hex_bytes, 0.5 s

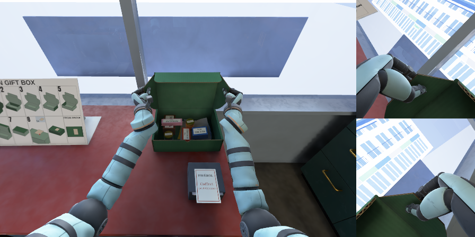R 200 377 564, -42 1 91, 91 0 42, 0, tips 12 33 104, 18 42 105, 3 43 105. L -128 376 563, 41 0 91, 91 0 -41, 0, tips 14 -33 103, 18 -43 105, 3 -43 105. Base. Head 0 39. Camera 1408, 0 70 72, 100 0 0

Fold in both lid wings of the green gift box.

7FB7888117C480B7FEFFF8008008008008008008027EE7F67FE8838098318087F0FFF800800800800800800800800800800800800800800
